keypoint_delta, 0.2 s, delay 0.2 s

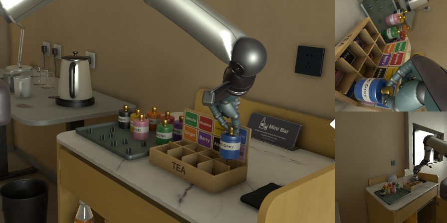R 166 276 930, 40 87 29, -59 0 81, 5, tips 15 31 124, 16 58 125, 6 44 68, -10 40 61, -20 38 55. Base. Camera 417, 1 25 97, 100 -5 0

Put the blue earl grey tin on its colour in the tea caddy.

R502523502496500505503499497t502515496i502487495m500500500r500500501l500500500
